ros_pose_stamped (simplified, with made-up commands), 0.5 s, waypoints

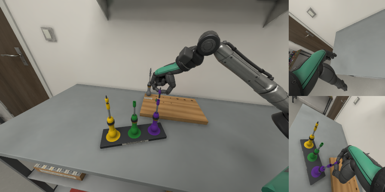R 458 -224 242, 3 1 -100, 85 52 3, 2, tips 18 34 106, 18 57 108, 6 45 62, -10 42 56, -22 41 51. L 507 329 287, 0 0 -100, -100 0 0, 96, tips 15 12 123, 21 -106 124, 4 -106 125, -13 -107 122, -28 -104 102. Base. Head -20 23. Camera 154 -32 435, 80 -32 -51, -35 -94 5
right_pose: {position: {x: 0.4585, y: -0.2239, z: 0.2422}, orientation: {x: 0.491, y: 0.871, z: 0.014, w: 0.010}}
right_gripper: {position: 0.0019}
right_thumb: {thumb_x: 0.0175, thumb_y: 0.0343, thumb_z: 0.1058}
right_index: {index_x: 0.0184, index_y: 0.0571, index_z: 0.1079}
right_middle: {middle_x: 0.0064, middle_y: 0.0454, middle_z: 0.0623}
right_ring: {ring_x: -0.0101, ring_y: 0.0422, ring_z: 0.0561}
right_little: {little_x: -0.0218, little_y: 0.0415, little_z: 0.0511}
left_pose: {position: {x: 0.5067, y: 0.3294, z: 0.2871}, orientation: {x: 0.707, y: -0.707, z: 0.000, w: 0.001}}
left_gripper: {position: 0.0960}
left_thumb: {thumb_x: 0.0151, thumb_y: 0.0120, thumb_z: 0.1231}
left_index: {index_x: 0.0211, index_y: -0.1057, index_z: 0.1242}
left_middle: {middle_x: 0.0040, middle_y: -0.1062, middle_z: 0.1253}
left_ring: {ring_x: -0.0125, ring_y: -0.1069, ring_z: 0.1215}
left_little: {little_x: -0.0281, little_y: -0.1044, little_z: 0.1022}
base: {forward: 0.0000, left: 0.0000, turn_left: 0.000}
head: {pan: -0.357, tilt: 0.401}

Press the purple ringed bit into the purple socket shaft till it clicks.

right_pose: {position: {x: 0.4572, y: -0.2219, z: 0.2415}, orientation: {x: 0.491, y: 0.871, z: 0.018, w: 0.008}}
right_gripper: {position: 0.0000}
right_thumb: {thumb_x: 0.0181, thumb_y: 0.0382, thumb_z: 0.1035}
right_index: {index_x: 0.0197, index_y: 0.0503, index_z: 0.1045}
right_middle: {middle_x: 0.0065, middle_y: 0.0446, middle_z: 0.0631}
right_ring: {ring_x: -0.0106, ring_y: 0.0418, ring_z: 0.0566}
right_little: {little_x: -0.0210, little_y: 0.0406, little_z: 0.0518}
left_pose: {position: {x: 0.5068, y: 0.3292, z: 0.2874}, orientation: {x: 0.707, y: -0.707, z: 0.000, w: 0.000}}
base: {forward: -0.0001, left: 0.0000, turn_left: 0.000}
